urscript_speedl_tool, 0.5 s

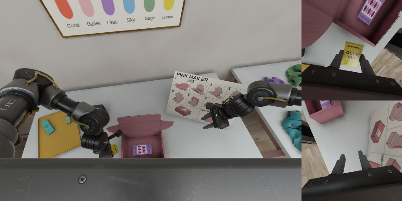R 287 657 256, -34 94 0, 0 0 100, 40. L -210 707 126, 0 100 0, 39 0 -92, 49. Base. Head 0 59. Camera 829, 0 86 52, 100 0 0

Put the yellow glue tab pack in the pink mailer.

speedl(in_tool([0.000, 0.000, 0.000, 0.00, 0.00, 0.00]), a=5) # right
rq_move(161) # right
speedl(in_tool([0.241, 0.051, 0.013, 0.01, -0.01, 0.45]), a=5) # left
rq_move(150) # left
set_base([0.000, 0.000, 0.000])
set_head([0.00, 0.00])
